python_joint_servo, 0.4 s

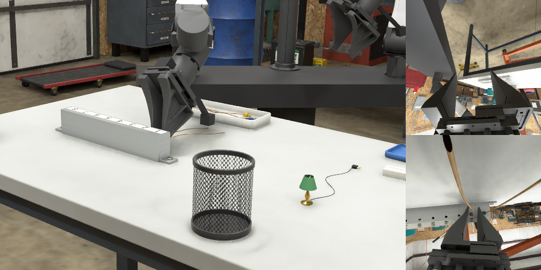R joints -5 54 63 12 116 32, 693 -412 22, 66 -50 -57, 68 71 18, 20. L joints 37 -8 118 43 61 -31, 270 68 109, 4 -62 -78, 97 21 -13, 75. Camera 1857 -494 389, -95 13 -30, 13 99 3
right.servo_j([-0.092, 0.940, 1.092, 0.217, 2.019, 0.551])
right.gripper.move(0.020)
left.servo_j([0.639, -0.144, 2.058, 0.753, 1.071, -0.549])
left.gripper.move(0.075)

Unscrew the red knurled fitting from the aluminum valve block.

right.servo_j([-0.157, 0.834, 1.353, -0.078, 1.831, 0.728])
